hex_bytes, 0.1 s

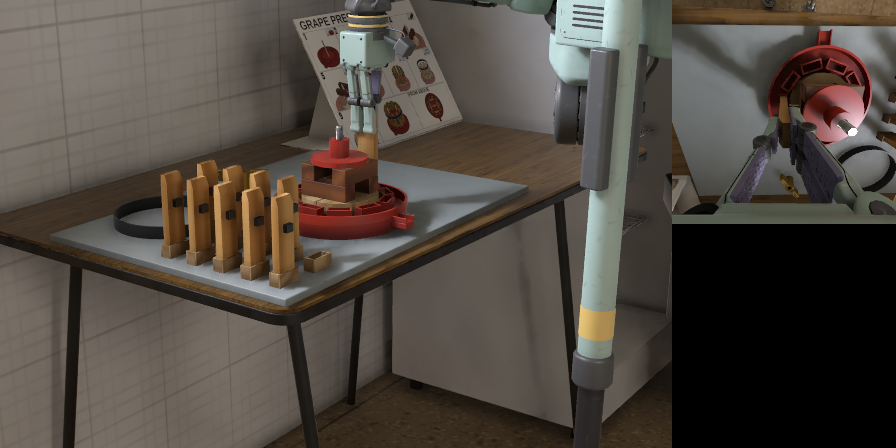R 48 393 1786, 0 100 -2, -60 -2 -80, 11. Camera 554, 0 30 95, 100 1 0

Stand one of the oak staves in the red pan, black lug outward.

8007FD834800800800FF3
